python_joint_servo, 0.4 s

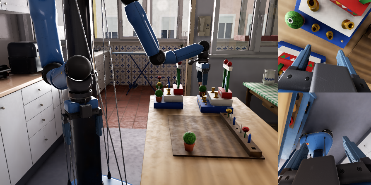R joints 0 8 101 0 -109 0, 480 -216 166, 0 0 -100, 0 -100 0, 94. L joints 76 20 86 1 -104 -13, 197 686 174, 2 4 -100, 89 -45 0, 70. Torso joints 830. Base. Camera 1123 -431 495, -80 54 -27, 56 83 0
right.servo_j([0.000, 0.142, 1.763, -0.001, -1.905, 0.000])
right.gripper.move(0.094)
left.servo_j([1.333, 0.354, 1.494, 0.011, -1.809, -0.223])
left.gripper.move(0.070)
torso.move(0.830)
base.move(0.000, 0.000, 0.000)

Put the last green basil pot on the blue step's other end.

right.servo_j([0.000, 0.142, 1.763, 0.000, -1.905, 0.000])
left.servo_j([1.154, 0.180, 1.738, 0.006, -1.857, -0.036])
